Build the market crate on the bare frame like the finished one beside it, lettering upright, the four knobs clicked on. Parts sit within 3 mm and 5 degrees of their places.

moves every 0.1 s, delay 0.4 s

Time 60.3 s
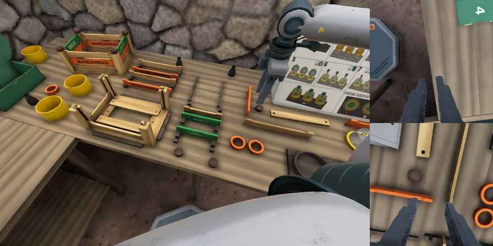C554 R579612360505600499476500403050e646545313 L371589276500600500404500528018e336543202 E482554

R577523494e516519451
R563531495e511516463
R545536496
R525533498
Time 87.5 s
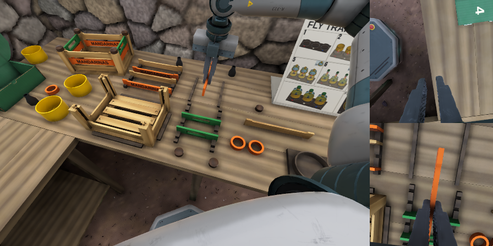C554 R514602372495600502596506472007e598533353 L371589276500600500404500528018e336543202 E482554

R419492492501499504500
R419493492501500504500
R419493492502500504500
R419493493e423497496
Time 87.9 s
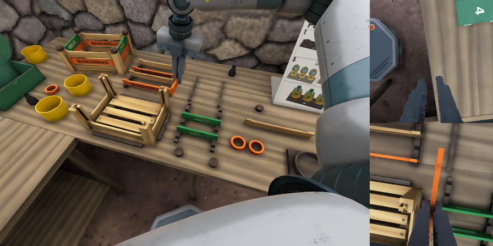C554 R487600369492600504596509472007e574530359 L371589276500600500404500528018e336543202 E482554

R419492493502500503500e422496491
R419492493502500503500
R419492493502500503500
R420494493502500503500
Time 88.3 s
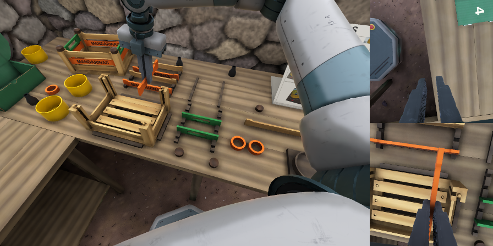C554 R459598367489599505595512473007e548529360 L371589276500600500404500528018e337543202 E482554

R423498493
R436508494501500503500
R451517496
R472521498
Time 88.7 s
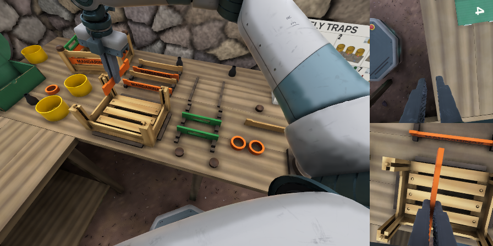C554 R431595365487599506595514473007e522529355 L371589276500600500404500528018e337543202 E482554

R488519500
R498511501501500501500
R501505500
hold
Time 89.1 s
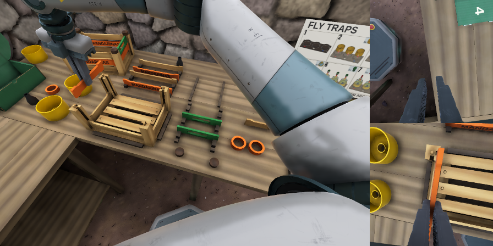C554 R410599363485599506595516473007e504533348 L372589276500600500404500528018e337543202 E482554

hold
hold
hold
hold
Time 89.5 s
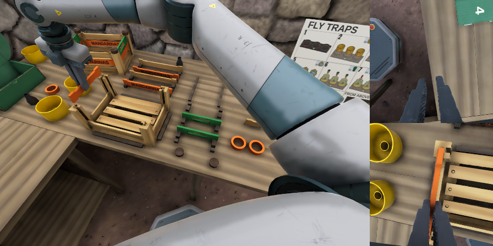C554 R407603363484598507595517473007e503535348 L372589276500600500404500528018e337543202 E482554

hold
R503498499
hold
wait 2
R502499500
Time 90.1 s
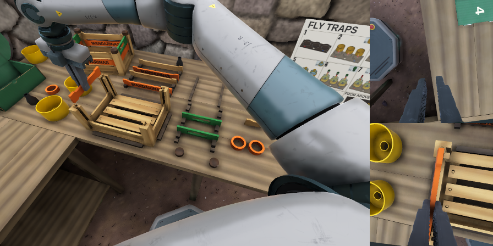C554 R407603363484598507595517473007e503535348 L371589276500600500404500528018e337543202 E482554

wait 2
R502505499
R502510498501500500500
R501511498
R501507498500500500500
R501503498499500501500
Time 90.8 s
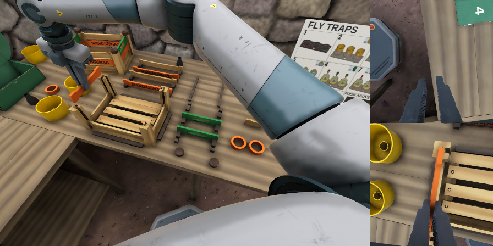C554 R408603363484598507595517473007e504535348 L371589276500600500404500528018e337543202 E482554

R502501498498500501500
R503501498498500499500
R503501498498500496500
R502502499497500493500
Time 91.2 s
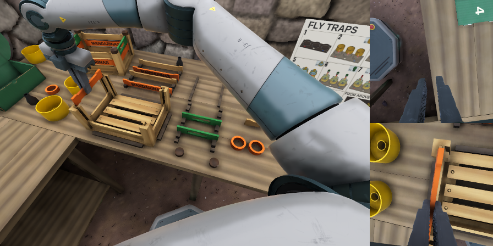C554 R408606363484598507595517473007e504537348 L371589276500600500404500528018e337543202 E482554

R501503500497500490500
R501507500496500489500
R500507500497500490500
R501505500499500493500
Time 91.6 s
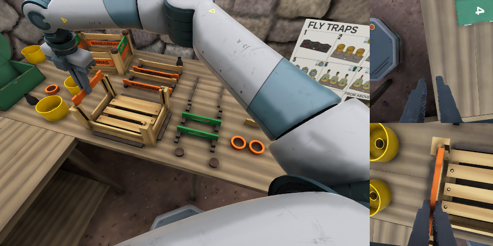C554 R408607363486599505595515473007e501538347 L371589276500600500404500528018e337543202 E482554

hold
hold
R502499499
hold
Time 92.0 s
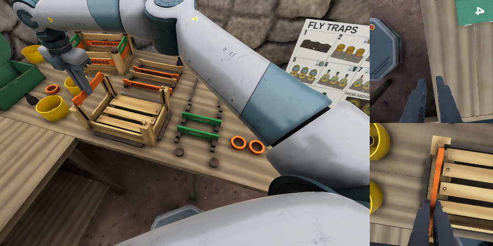C554 R408609363497600501596503472007e493540342 L372589276500600500404500528018e337543202 E482554

hold
R502510499
R502521499
R502534499499500500500
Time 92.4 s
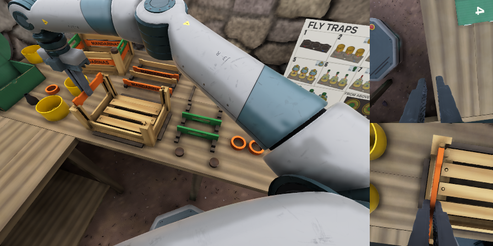C554 R408610363500600501596500472007e491540340 L372589276500600500404500528018e337543202 E482554

R502537499
R502533499
R502523499500500501511
R502512499
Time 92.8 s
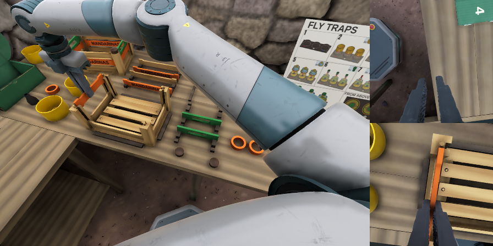C554 R408614363500600501596500472007e490544340 L372589276500600500404500528018e337543202 E482554

hold
hold
R501499499
hold
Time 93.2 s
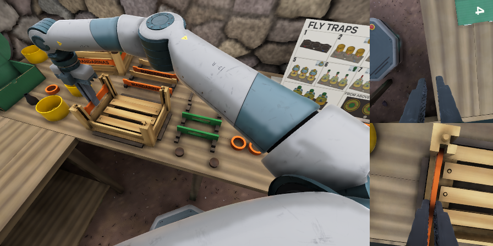C554 R408625363500600500596500472018e491549340 L372589276500600500404500528018e337543202 E482554

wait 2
R501489499
R503477499
R512461498
R526451497 L502498500500500500508
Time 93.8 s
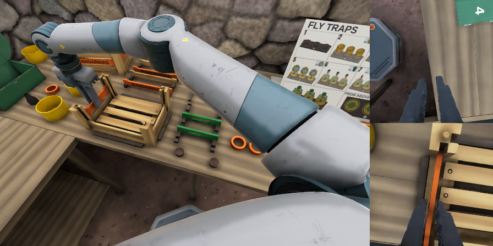C554 R408626363500600500596500472018e491549341 L372589276500600500404500528018e337543202 E482554

R545454495 L505491504500502500500
R561465493 L510484511500504500500e499488517
R573477492 L522485529500509501500e498478538
R579483491e574481529 L533492547499513501500e499471561
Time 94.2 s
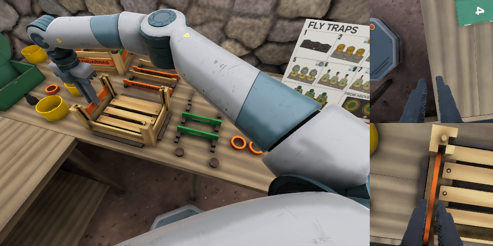C554 R410618363500600500596500472018e495543343 L372589276500600500404500528018e337543202 E482554

R581485491e575483524 L542503561498518501500e503471580
R582487491e575485519 L546511566498521501500e510476589
R581487491 L547515568499523501500e515481589
R581487490 L548517568499524501500
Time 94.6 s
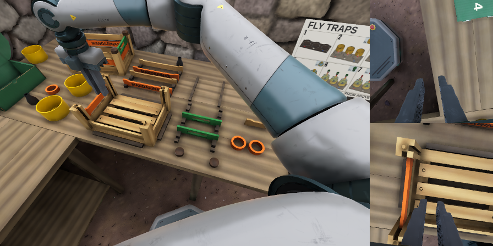C554 R429606361499600501596501472018e518534355 L375585282500600500406500533026e337537213 E482554

R581486489 L548517568499525501500
R581487489 L548518569499527501500
R581487490 L548518569500528501500
R581487491e576495491 L547518569500528502500e543504579
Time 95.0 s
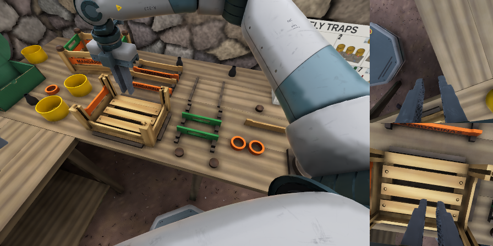C555 R455602358499600501596502472018e545529360 L390589304498600497417500555026e340529243 E482554

R582487491e576496486 L547517569500528502500e547505574
R582487490e577498481 L547517569500529502500e552506571
R581487490e577501476 L547517570500529502500e555508566
R581487490e576504471 L546518570500529502500
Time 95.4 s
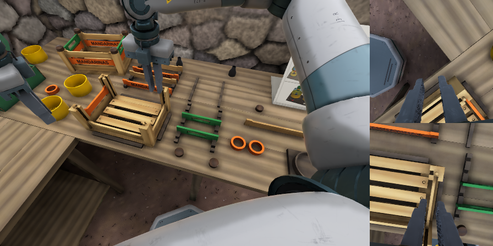C555 R482597355499600501596502472018e571527359 L405595327496600496438501578026e352529271 E482554

R580487490e575507466 L545518570501528503500
R580487490e573509461 L545518570501527502500
R580487490e571512456 L546517570502526502500
R580487490e568514451 L545517570502525502500
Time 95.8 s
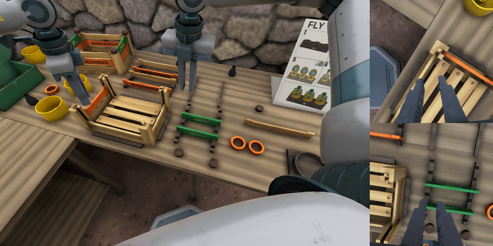C555 R508593352499600501596501472018e598526351 L421601350492600496466501594026e370531294 E482554

R579487490 L544519569502523502500
R579487490 L542522566502521502500
R578488490 L535527556502518502500
R576491490 L527531543502515502500
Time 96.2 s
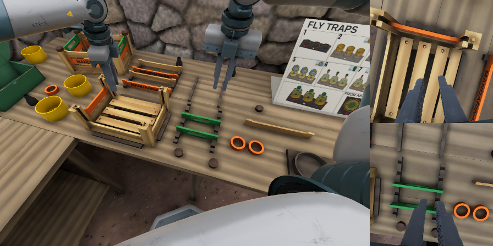C555 R532590349499600501596501472018e617528340 L434607371489599498493502600026e386534307 E482554

R566498491 L515530526502510501500
R554506492 L505524513502506501500
R536512494 L499515504
R520513496
